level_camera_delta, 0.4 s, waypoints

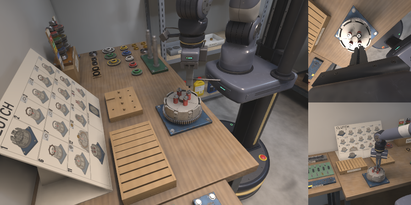R 88 321 499, 0 100 -1, 23 1 97, 4. Base. Camera 1344, -5 63 78, 100 8 0

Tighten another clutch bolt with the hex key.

R500502500501388501496 B500500500
